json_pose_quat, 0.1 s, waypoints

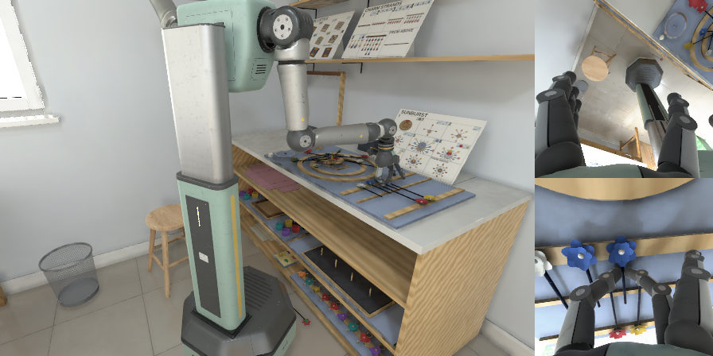R 394 -523 833, 10 -10 -99, 89 -45 13, 1, tips 0 -12 145, 23 89 140, 0 7 147, -23 87 141. L 410 330 1315, 0 0 -100, 0 -100 0, 126, tips 0 76 145, 23 -74 147, 0 -74 147, -23 -74 147. Base. Camera -782 -694 1308, 77 50 -38, 54 -84 -2
{"right": {"position": [0.394, -0.523, 0.833], "rotation": [0.068, 0.850, 0.522, 0.015], "gripper": 0.001, "thumb": [0.000, -0.012, 0.145], "index": [0.023, 0.089, 0.140], "middle": [0.000, 0.007, 0.147], "ring": [-0.023, 0.087, 0.141]}, "left": {"position": [0.410, 0.330, 1.315], "rotation": [0.000, -1.000, 0.000, 0.001], "gripper": 0.126, "thumb": [0.000, 0.076, 0.145], "index": [0.023, -0.074, 0.147], "middle": [0.000, -0.074, 0.147], "ring": [-0.023, -0.074, 0.147]}, "base": [0.000, 0.000, 0.000]}

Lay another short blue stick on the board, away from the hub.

{"right": {"gripper": 0.006, "thumb": [0.000, -0.014, 0.145], "index": [0.023, 0.088, 0.141], "middle": [0.000, 0.011, 0.147]}, "left": {"rotation": [0.000, -1.000, -0.001, 0.000]}}
